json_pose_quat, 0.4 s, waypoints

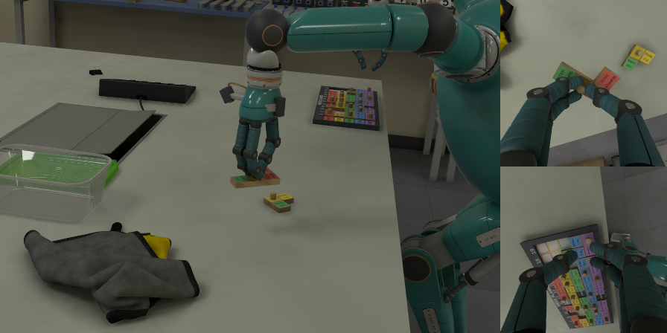R 419 -326 103, -1 0 -100, -100 -8 1, 17, tips 0 -17 146, 12 16 147, -12 16 146. L 343 749 122, 0 0 -100, -23 -97 0, 2, tips 0 10 145, 12 -9 147, -12 -10 147. Base. Camera -58 1755 539, 36 -86 -36, -91 -40 7
{"right": {"position": [0.419, -0.326, 0.103], "rotation": [0.003, 0.735, -0.679, -0.001], "gripper": 0.017, "thumb": [0.000, -0.017, 0.146], "index": [0.012, 0.016, 0.147], "middle": [-0.012, 0.016, 0.146]}, "left": {"position": [0.343, 0.749, 0.122], "rotation": [0.000, -0.993, 0.114, 0.002], "gripper": 0.002, "thumb": [0.000, 0.010, 0.145], "index": [0.012, -0.009, 0.147], "middle": [-0.012, -0.010, 0.147]}, "base": [0.000, 0.000, 0.000]}

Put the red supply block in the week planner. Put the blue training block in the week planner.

{"right": {"position": [0.420, -0.328, 0.102], "rotation": [0.003, 0.735, -0.679, -0.002], "thumb": [0.000, -0.018, 0.146], "index": [0.012, 0.017, 0.147], "middle": [-0.012, 0.017, 0.146]}, "left": {"position": [0.344, 0.748, 0.123], "rotation": [0.001, -0.993, 0.114, 0.003], "gripper": 0.000, "thumb": [0.000, 0.008, 0.145], "index": [0.012, -0.007, 0.146], "middle": [-0.012, -0.009, 0.146]}, "base": [0.025, -0.041, 0.058]}
